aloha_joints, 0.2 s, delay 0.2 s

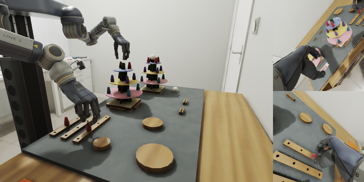R joints 53 89 -116 114 37 -58 86, 468 -189 64, 0 0 -100, 100 -3 0, 23, tips 15 28 124, 24 66 126, 7 66 125, -10 40 66, -21 39 60. L joints 107 81 -72 130 93 -73 3, 334 309 220, 0 0 -100, -94 33 0, 52, tips 15 -13 125, 23 -80 126, 6 -81 126, -10 -40 66, -21 -39 60. Torso joints 560. Base. Camera 822 -595 326, -38 88 -30, 92 39 0
[1.862, 1.420, -1.253, 2.268, 1.622, -1.267, 0.057, 0.54, 0.015, -0.013, 0.125, 0.023, -0.080, 0.126, 0.006, -0.081, 0.126, -0.010, -0.040, 0.066, -0.021, -0.039, 0.060, 0.921, 1.550, -2.018, 1.991, 0.645, -1.005, 1.492, 0.24, 0.015, 0.028, 0.124, 0.024, 0.066, 0.126, 0.007, 0.066, 0.125, -0.010, 0.040, 0.066, -0.021, 0.039, 0.060, 0.560, 0.000, 0.000, 0.000]

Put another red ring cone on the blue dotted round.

[1.862, 1.420, -1.253, 2.268, 1.622, -1.267, 0.057, 0.54, 0.015, -0.014, 0.125, 0.023, -0.081, 0.126, 0.006, -0.081, 0.126, -0.010, -0.040, 0.067, -0.021, -0.039, 0.060, 0.918, 1.490, -2.057, 1.958, 0.575, -0.994, 1.505, 0.11, 0.015, 0.034, 0.124, 0.024, 0.058, 0.126, 0.007, 0.060, 0.125, -0.010, 0.040, 0.065, -0.021, 0.039, 0.060, 0.560, 0.000, 0.000, 0.000]
